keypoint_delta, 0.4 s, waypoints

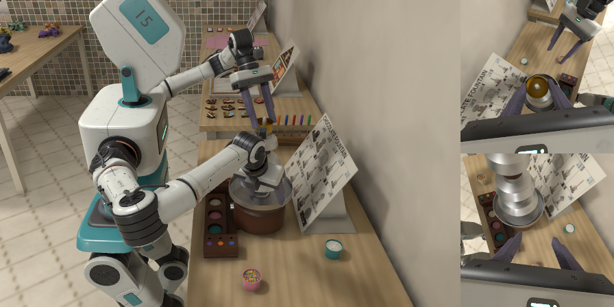R 106 658 868, 25 86 44, 87 0 -49, 80. L 106 519 1056, 27 86 -42, -85 1 -53, 57. Base. Camera 910, 0 51 86, 100 0 0

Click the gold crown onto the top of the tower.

R500500500 L501506499507501507490501496 B500500500
